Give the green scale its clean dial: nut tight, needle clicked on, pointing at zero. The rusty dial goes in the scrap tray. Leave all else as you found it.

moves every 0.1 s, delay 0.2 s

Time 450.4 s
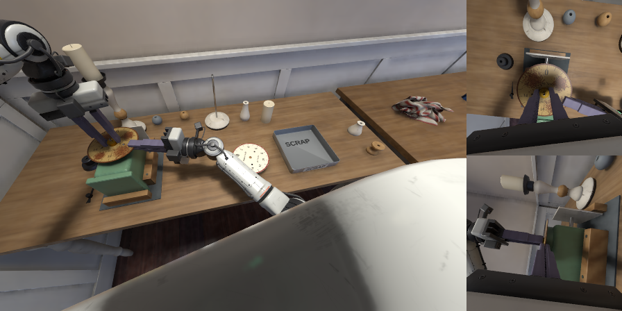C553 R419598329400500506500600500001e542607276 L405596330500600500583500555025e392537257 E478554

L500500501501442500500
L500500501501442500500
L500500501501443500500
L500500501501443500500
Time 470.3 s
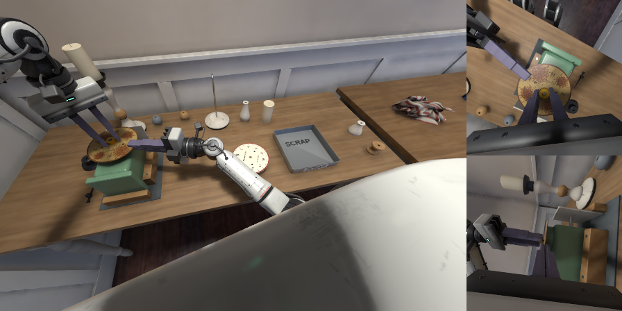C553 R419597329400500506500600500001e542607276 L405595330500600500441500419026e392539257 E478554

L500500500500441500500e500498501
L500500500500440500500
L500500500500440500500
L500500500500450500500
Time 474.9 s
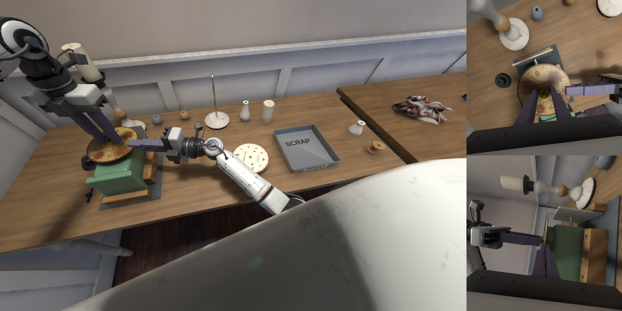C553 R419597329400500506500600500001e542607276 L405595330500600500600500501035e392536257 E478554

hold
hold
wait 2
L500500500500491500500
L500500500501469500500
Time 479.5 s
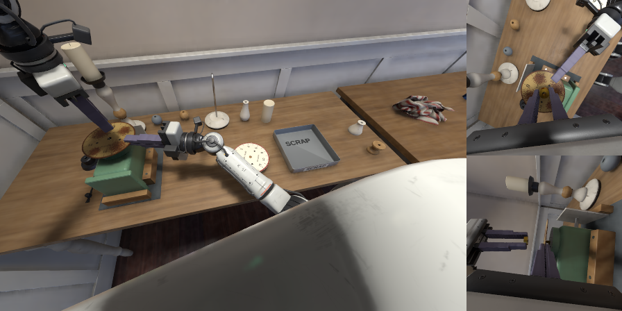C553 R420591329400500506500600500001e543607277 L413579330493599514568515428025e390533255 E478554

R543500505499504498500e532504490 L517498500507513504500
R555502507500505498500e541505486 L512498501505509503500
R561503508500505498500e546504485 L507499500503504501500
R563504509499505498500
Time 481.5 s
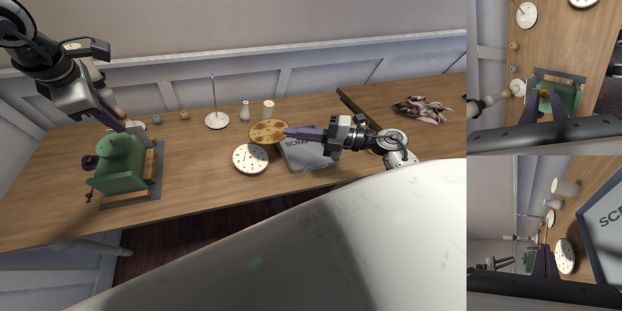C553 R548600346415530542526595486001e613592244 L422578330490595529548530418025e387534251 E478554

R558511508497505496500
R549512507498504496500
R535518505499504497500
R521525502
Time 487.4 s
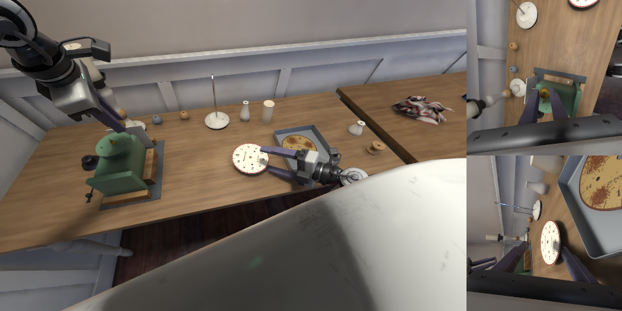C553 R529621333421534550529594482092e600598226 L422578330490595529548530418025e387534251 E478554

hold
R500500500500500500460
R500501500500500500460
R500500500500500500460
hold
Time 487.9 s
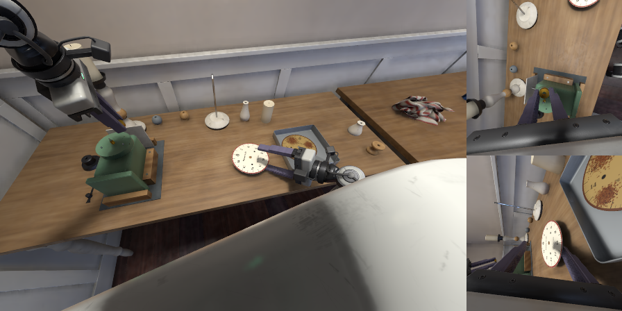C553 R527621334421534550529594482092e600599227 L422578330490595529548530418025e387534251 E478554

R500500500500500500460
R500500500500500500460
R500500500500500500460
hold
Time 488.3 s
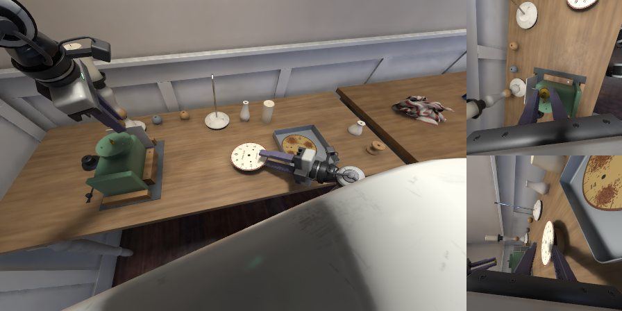C553 R527621334421534550529594482029e600599227 L422578330490595529548530418025e387534251 E478554

hold
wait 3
Re509495502
Re524486507
Re533479512
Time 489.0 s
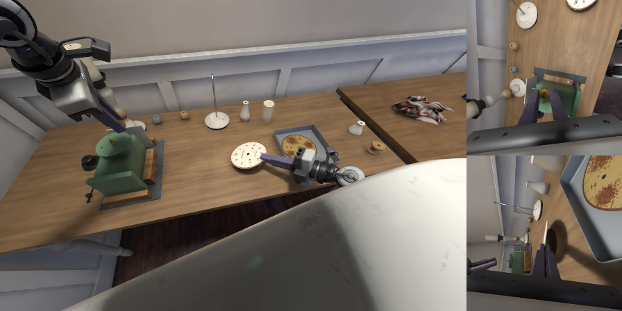C553 R527621334421534550529594482001e600599227 L422578330490595529548530418025e387534251 E478554

Re535475515
Re533474518
Re530474519
Re526474521
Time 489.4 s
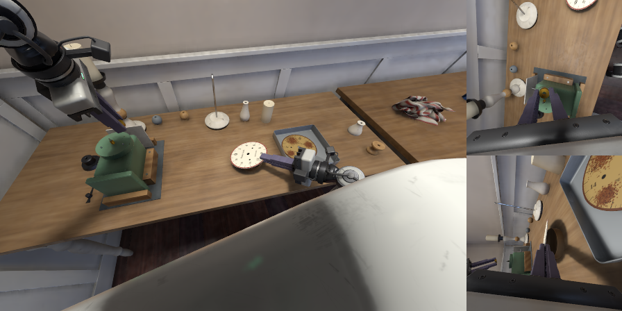C553 R527621334421534551529594482001e612591232 L422578330490595529548530418025e387534251 E478554

Re523475521
Re519477521
Re515480519
Re512482517
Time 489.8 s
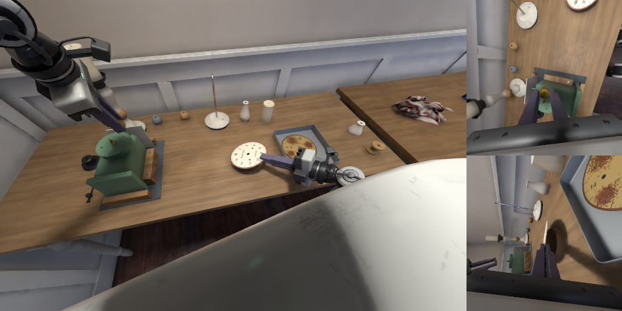C553 R527621334421534551529594482001e623580241 L422578330490595529548530418025e387534251 E478554

Re510484515
R500496499e508485513
R500490500e508484510
R496482500500500501500e509481512
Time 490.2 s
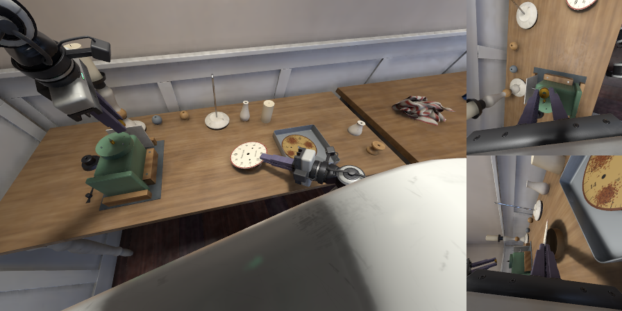C553 R527621334421534551529594482001e628573247 L422578330490595529548530418025e387534251 E478554

R491474499501500501500e510477517
R479473497502501502500
R465477497503502504500
R460482497504502505500e492504538
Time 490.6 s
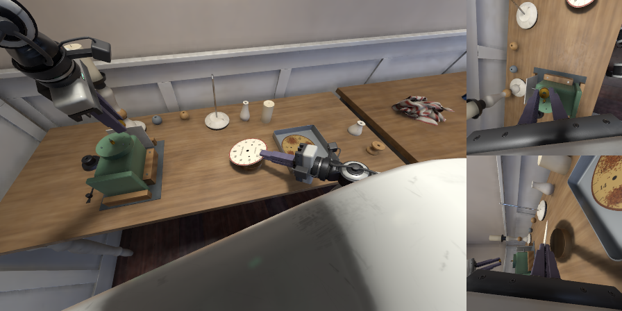C553 R526614334421534551528594482001e632564253 L422579330490595529548530418025e387534251 E478554

R461487498504502505500e486522524
R461489498503502505500e482534515
R456487497503502505500
R448484495504502506500
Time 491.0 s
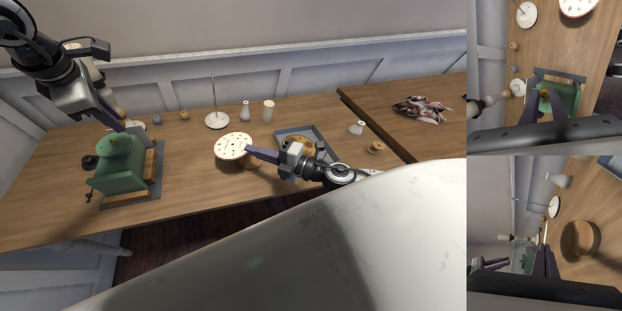C553 R510606332421526555522596486001e630564269 L422578330490595529548530418025e387534251 E478554

R441480492505502507500
R440478490505502507500
R440477490505502507500
R440480491505503507500
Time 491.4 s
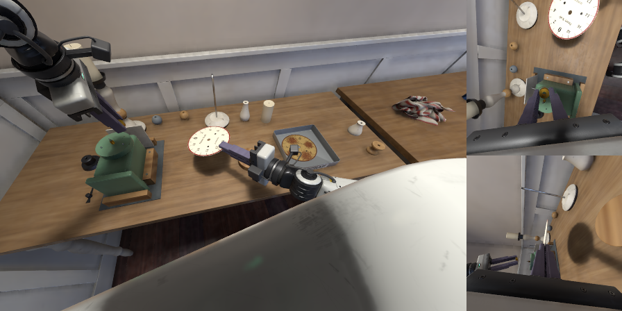C553 R488599330421516560513599490001e615585275 L422578330490595529548530418025e387534251 E478554

R443484492504503506500
R450489494503502504500
R456493495502501503500
R460496496502501502500 L500500500
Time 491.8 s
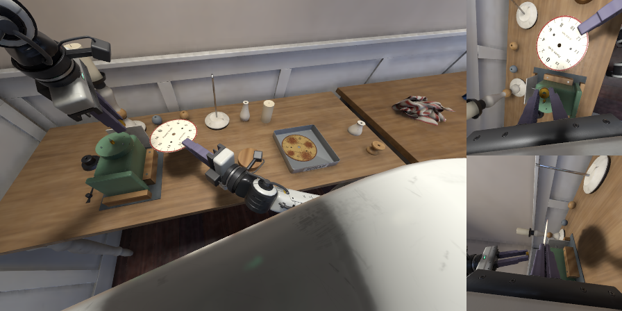C553 R462591326423505564503600497001e587605275 L422578330490595529548530418025e387534251 E478554

R462498496501502501500
R462500495
R461500495500501501500
R462501496500501501500e461500496
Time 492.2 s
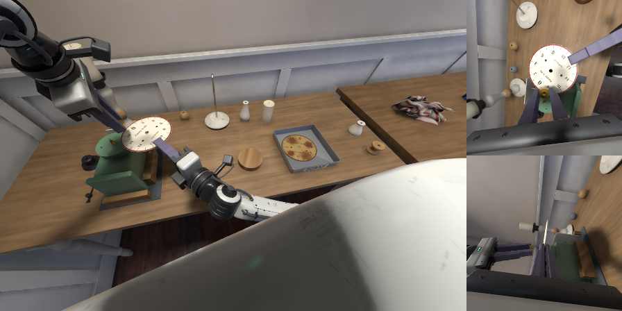C553 R444589324425501566501600500001e566610272 L422578330490595529548530418025e387534251 E478554

R462502495500501500500e462497496
R463502496500502500500e463495495
R468501496e468495494
R477501497e478495500
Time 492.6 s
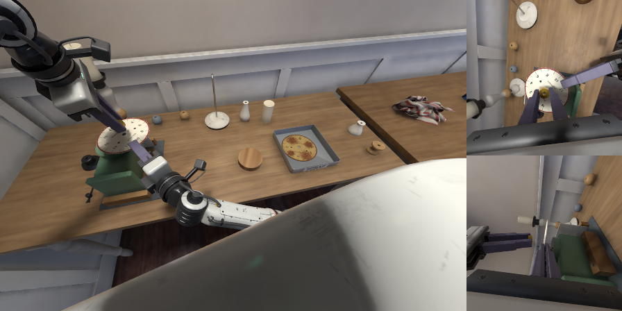C553 R426589322426500567500600500001e548610270 L422578330490595529548530418025e387534251 E478554

R487501498500500500500e489495505
R495500499e496497505
hold
hold
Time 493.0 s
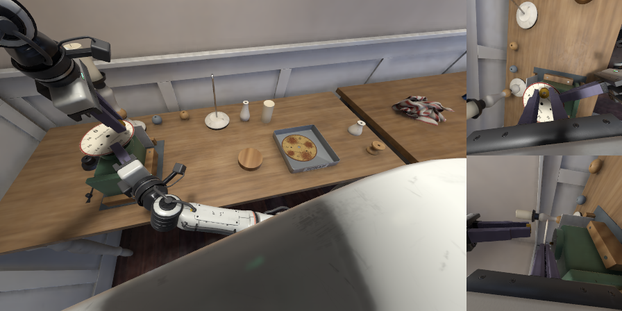C553 R416590320427500569500600500001e538608269 L422578330490595529548530418025e387534251 E478554

hold
R501503500
R501506500
R500509499
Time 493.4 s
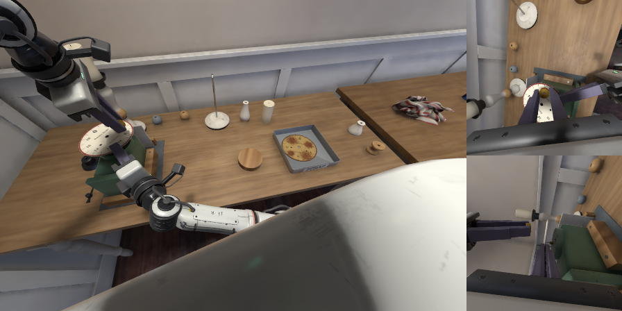C553 R416590320427500569500600500001e537608270 L422578330490595529548530418025e387534251 E478554

R500511499
R500510500
R500507500
R500504500
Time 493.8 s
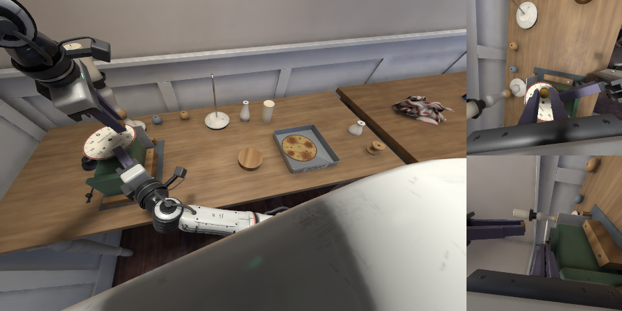C553 R416594320427500569500600500001e538608269 L421578330490595529548530418025e387534251 E478554

R500501500500500500516
hold
R500499500
hold
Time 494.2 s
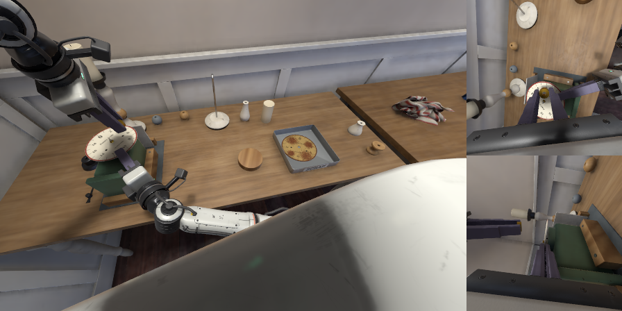C553 R416596320427500569500600500001e539609268 L422578330490595529548530418025e387534251 E478554

R500500500500499500500
R501500502500496500500
R503500504500491500500
R504501506500486500500
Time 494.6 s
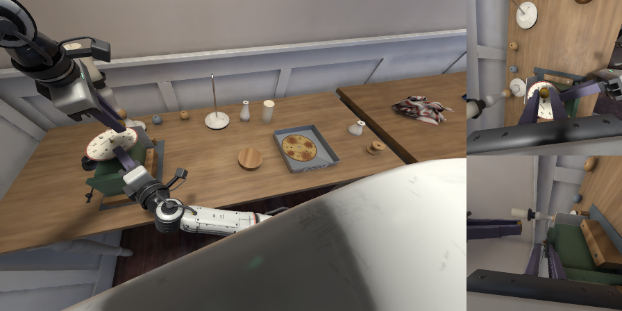C553 R416596320426500568500600500017e539609269 L421578330490595529548530418025e387534251 E478554

R504500507501483500500
R504500508501482500500
R504501508500482500500
R504501507499482500500
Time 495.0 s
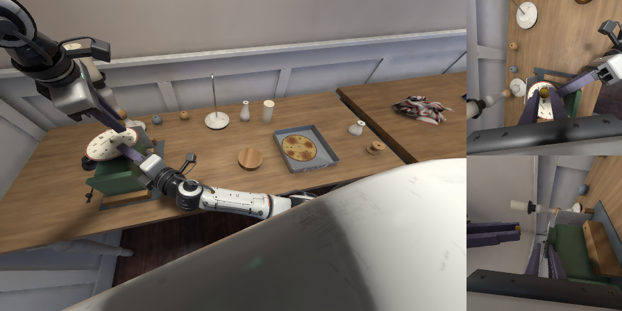C553 R417596323414500550500600501017e548607280 L422578330490595529548530418025e387534251 E478554

R503501508500482500500
R502501509500482500500
R502501509500482500500
R502501508500482500500
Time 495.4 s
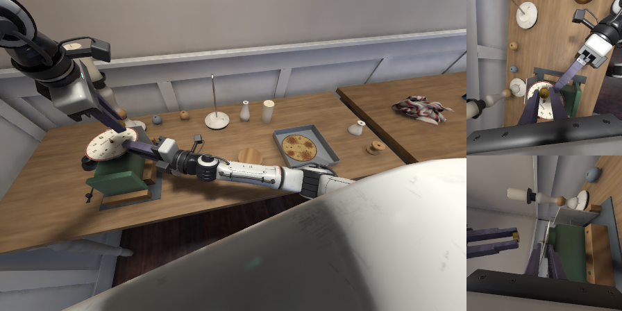C553 R419596327403500525500600500017e558598296 L421578330490595529548530418025e387534251 E478554

R501501508500482500500
R500500508500482500500
R499501508500482499500
R498501508500482499500
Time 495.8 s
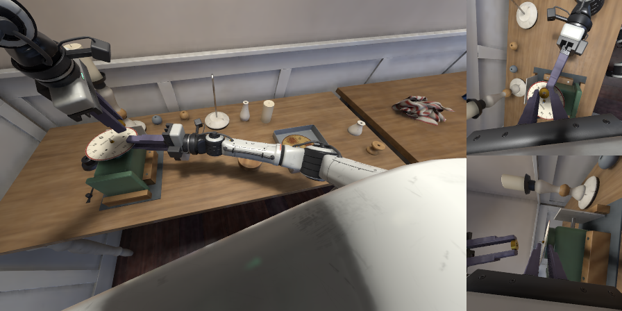C553 R419596331400499499499600500017e558589307 L421578330490595529548530418025e387534251 E478554

R498501507500482500500
R499501505500485500500
R499501504500489500500
R500500503500494500500
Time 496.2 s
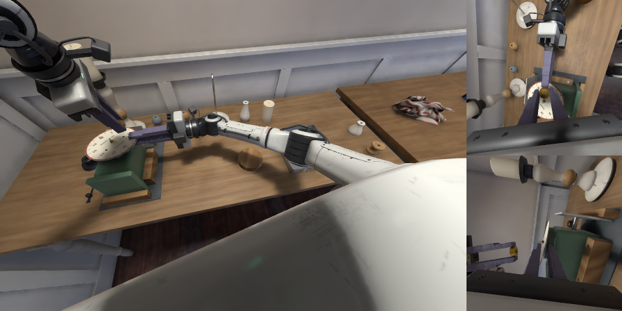C553 R419597334404499472499600500017e546580313 L421578330490595529548530418025e387534251 E478554

R500500501
hold
R500501500500500499483
hold
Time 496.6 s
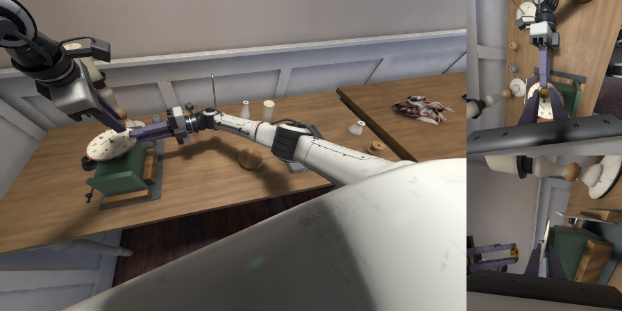C553 R419596335406499465499600500017e537576313 L422578330490595529548530418025e387534251 E478554

hold
hold
hold
hold
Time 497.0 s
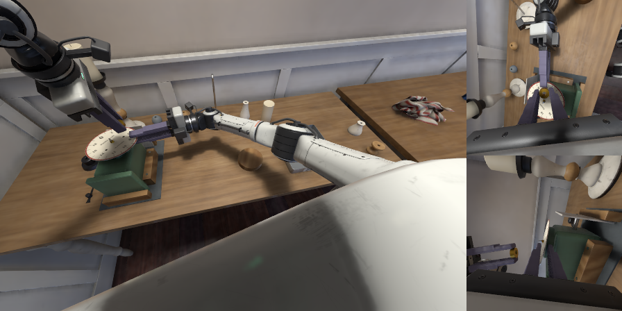C553 R418597335406500465500600500009e537575313 L422578330490595529548530418025e387534251 E478554

hold
hold
R500501498501505500500
R501500495501510500500
R502500493501514500500
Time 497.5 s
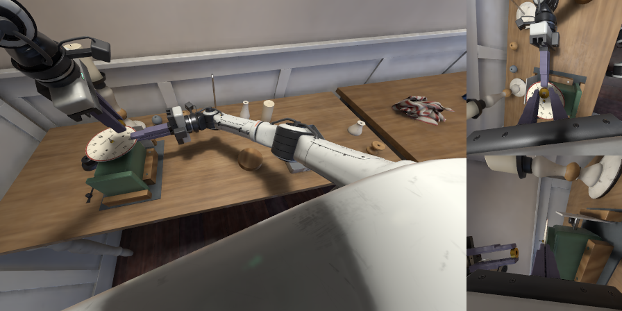C553 R418596335406500465500600499001e537575313 L421578330490595529548530418025e387534251 E478554

R502499491501517500500
R501499490500519500500
R500499491500518500500
R500499492500518500500
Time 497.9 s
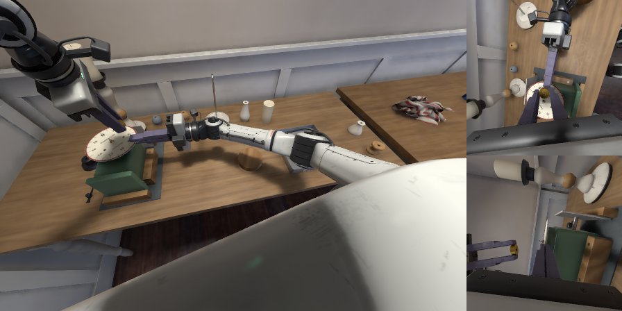C553 R419596332401500485500600501001e553583311 L421578330490595529548530418025e387534251 E478554

R500500492500518500500
R499500491500519500500
R497500491500519500500
R497500492500518501500
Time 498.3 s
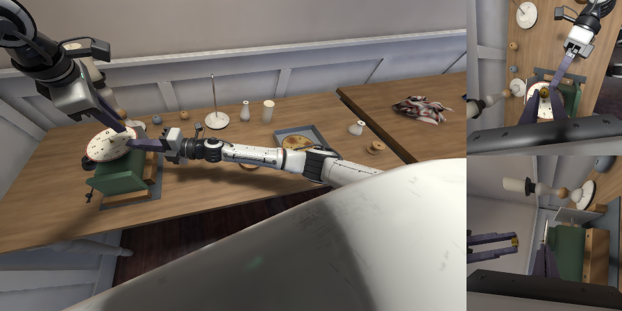C553 R419596328401501513501600501001e560591305 L422578330490595529548530418025e387534251 E478554

R497500493500518501500
R496500493500518500500
R496500494500516500500
R498503496500510500500
